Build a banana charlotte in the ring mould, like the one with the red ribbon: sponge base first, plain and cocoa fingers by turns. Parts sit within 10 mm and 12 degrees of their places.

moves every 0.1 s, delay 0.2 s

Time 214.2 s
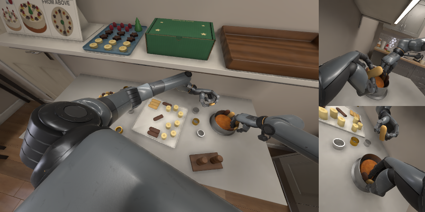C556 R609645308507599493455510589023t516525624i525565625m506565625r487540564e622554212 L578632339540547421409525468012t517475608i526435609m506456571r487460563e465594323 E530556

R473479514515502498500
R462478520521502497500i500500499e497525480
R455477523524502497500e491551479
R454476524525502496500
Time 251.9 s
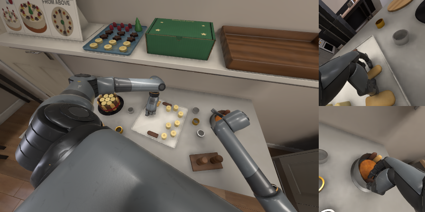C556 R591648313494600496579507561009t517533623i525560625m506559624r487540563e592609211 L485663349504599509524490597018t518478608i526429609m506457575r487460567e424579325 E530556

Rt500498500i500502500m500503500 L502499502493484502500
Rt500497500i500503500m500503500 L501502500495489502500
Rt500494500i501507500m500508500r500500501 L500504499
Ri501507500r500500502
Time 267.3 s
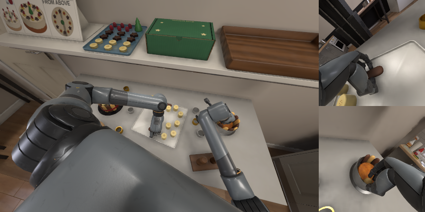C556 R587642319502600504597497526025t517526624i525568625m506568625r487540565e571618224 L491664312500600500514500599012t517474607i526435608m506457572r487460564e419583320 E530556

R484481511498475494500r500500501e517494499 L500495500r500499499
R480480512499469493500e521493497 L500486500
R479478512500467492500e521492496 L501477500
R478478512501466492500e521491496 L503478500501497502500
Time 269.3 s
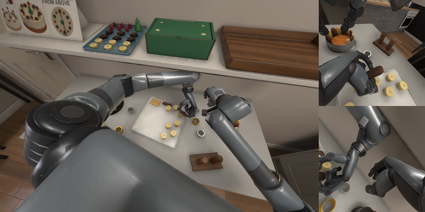C556 R564614334517594528495472596027t517525624i525568625m506569625r487540567e595605221 L540636329454562436411465530012t517474607i526435609m506457570r487459562e463583330 E530556

L530490515484468506500
L528490514483469504500e501503498
L525491512484472502500
L518494509489480501500
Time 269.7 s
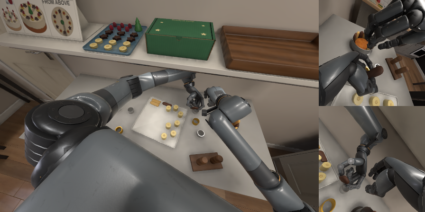C556 R564614334517594528495472596027t517525624i525568625m506569625r487540567e595605221 L553632334481541411409460501012t517474607i526435609m506457570r487459562e467584329 E530556

L509497504494489500500
L504498502
L501500500500498500500
hold
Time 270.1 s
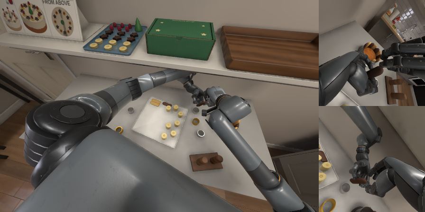C556 R564614334517594528495472596027t517525624i525568625m506569625r487540567e595605221 L561629337504527404411457484012t517474607i526435609m506457570r487459562e466586328 E530556

hold
hold
R499502501500501500500t500502500i500498500m500498500
R498506502500502500500t500504499i500497499m500497499r500500499
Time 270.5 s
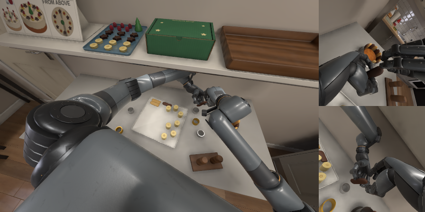C556 R564614334517594528495472596027t517525624i525568625m506569625r487540567e595605221 L561629337505528404411457483012t517474607i526435609m506457570r487459562e466586328 E530556

R496510503499502500500t500503500i500497500r500500501
R494513504t500502500i500498500r500500499e497502504
R495511504500501500500t500502500i500499500m500499500r500500498
R498508503t501500500m500500501r500501500
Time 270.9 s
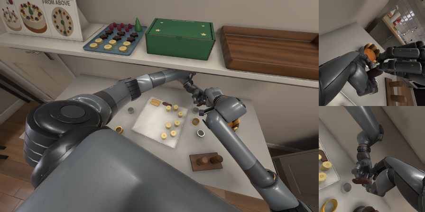C556 R562618336518595527497473596021t517528623i525565625m506566624r487540567e593606223 L561629337505528404411457483012t517474607i526435609m506457570r487459562e466586328 E530556

Rt500502500i500498500m500499500r500500499
Rt500500501i500500501m500499500r500500501
Rt499500500i500501500
Rt500499500i500501500
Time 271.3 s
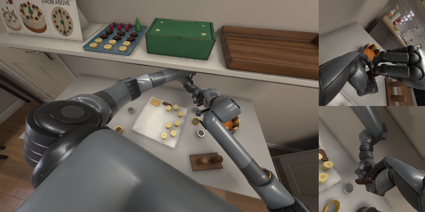C556 R562620337518595527498473596019t517529624i525564625m506565624r487540566e592607223 L561629337505528404411457483012t517474607i526435609m506457570r487459562e465586328 E530556

Rr500500501
hold
Rt500503500i500497500m500497500
Rt500505500i499494500m500495500
Rt500505500m500495500
Rt500505500i499494500m500495500
Rt500505500i499494500m500495500
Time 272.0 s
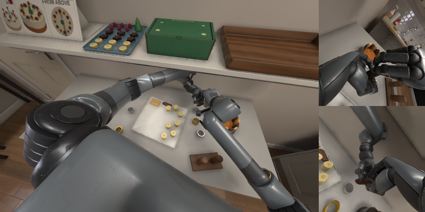C556 R562620336518595527498473596011t517533624i525560625m506561625r487540567e592607223 L561629337505528404411457483012t517474607i526435609m506457570r487459562e466586328 E530556

Rt500500499i500498500m500495500
Rt500503499i500497499m500499500
Rt501505498i500496498m500500499r500500498
Ri500497499
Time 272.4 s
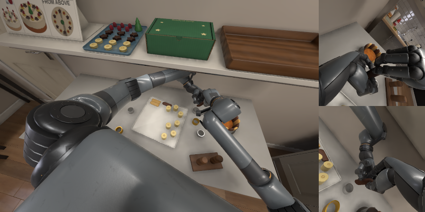C556 R562620336518595527498473596008t517532624i524558626m506557625r487540567e592607223 L561629337505528404411457483012t517474607i526435609m506457570r487459562e466586328 E530556

Rr500500497
Rt500504499
hold
hold
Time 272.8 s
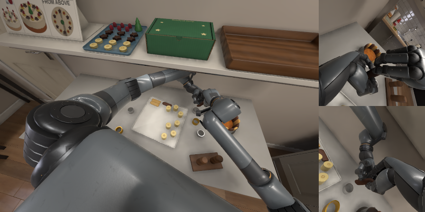C556 R562620337518595527498473596008t517534623i524558625m506558625r487540564e592607223 L561629337505528404411457483012t517474607i526435609m506457570r487459562e466586328 E530556

Li500501500
Li500501500
Lt500501500i500499500
Lt500502500i500498500
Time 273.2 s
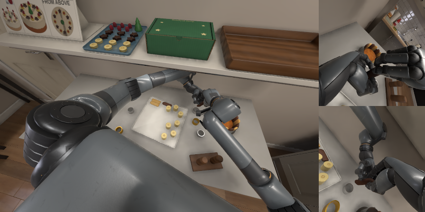C556 R562620336518595527498473596008t516534623i524558625m506558625r487540564e592607223 L561629337505528404411457483012t517474607i526435609m506457570r487459562e466586328 E530556

Lt500503500i500497500
Lt500503500i500497500
Li500497500m500500502r500500502
Lm500500503r500501503
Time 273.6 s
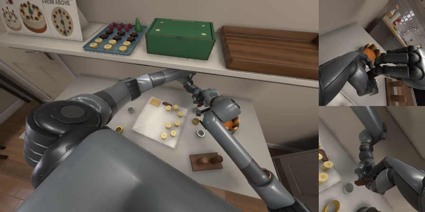C556 R562620336518595527498473596008t516534623i524558625m506558625r487540564e592607223 L561629337505528404411457483018t517478607i526430609m506457571r487459563e466586328 E530556

Lm500500503r500501503
Lm500500502r500501502
R500499499 L500499504m500500502r500500502
R500498497 L499497511
R502497494500498500500 L492496509
R506494490500496499500 L480496498
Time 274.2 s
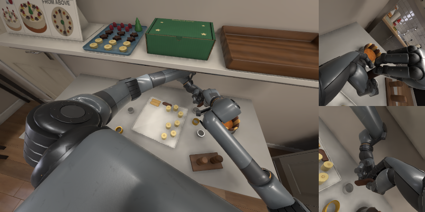C556 R562620336518595527498473596008t516534623i524558625m506558625r487540564e593607222 L561628339505528404411457483018t517478607i526430609m506457575r487460567e467585329 E530556

R511496489499490498500 L465496483
R515501491499482496500 L452495468e433505495
R519506493499475495500 L445496461e427500489
R523508494499471494500 L442497459e430496484
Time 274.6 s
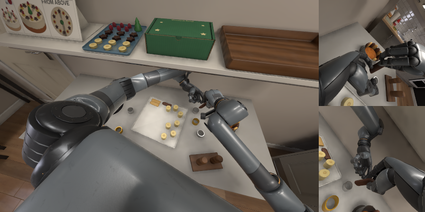C556 R566619332517594529482474595008t516534623i524558625m506558625r487540564e599602216 L547627333505528404411457483018t517478607i526430609m506457575r487460567e448587328 E530556

R525509495499469494500 L444498461e437491481
R526509495500467494500 L446499465e444485479
R527508495501468494500 L449499469e452482479
R526508495502471494500e517458503 L455500474e461481481
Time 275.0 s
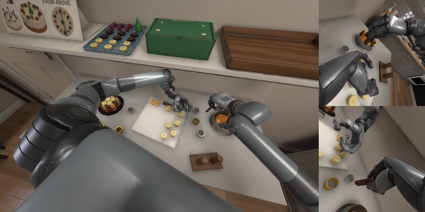C556 R576623330511593535439479576008t516534623i524558625m506558625r487540564e614582211 L522626317505528404411457482018t517478607i526430609m506457575r487460567e419583320 E530556

R525508495503472495500e508477506 L459501478
R524508495503472495500 L461501481
R520507495503473496500 L462502484
R513505497502480498500 L464503486
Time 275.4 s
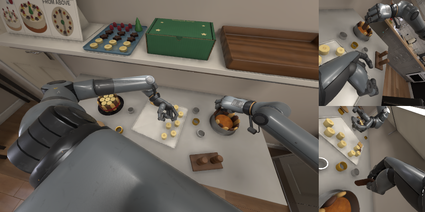C556 R586626328504591541414483548008t516534623i524558625m506558625r487540564e619570213 L506626307505528404411457482018t517478607i526430609m506457575r487460567e403573312 E530556

R507503498501489499500 L466504489500502500500
L470504493503508500500
R501500500500499499500 L474504495507515500500
L480504499512524499500
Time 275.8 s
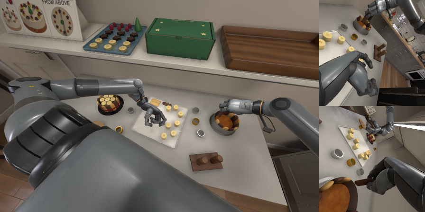C556 R590628327496590544404484524008t516534623i524558625m506558625r487540564e619572216 L489628302501530405411457486018t517478607i526430609m506457575r487460567e396564307 E530556

L484504502515532498500
L487504505517536496500
Rt502504500m500498500 L489505507517537494500
L491506510516536491500
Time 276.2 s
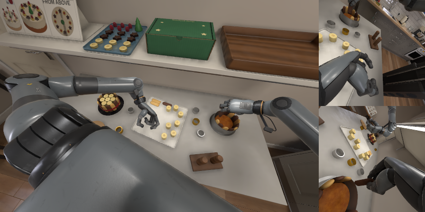C556 R590628327497590544404485524008t516534623i524558625m506558625r487540564e618572216 L479630303464550421410461517018t517478607i526430609m506457575r487460567e399566311 E530556

L493507513515536489500
L495508516513537487500
L498508519511536486500e513506510
L500509523509536484500
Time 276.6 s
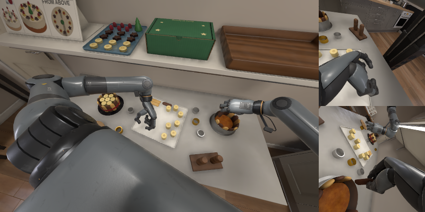C556 R590628327497590544404485524008t517533624i524558625m506557625r487540564e618572216 L475634310441571462424466555018t517478607i526430609m506457575r487460567e405571315 E530556

L502510527508536483500
L504511531505536482500
L506512535502536482500
L509513540500537482500
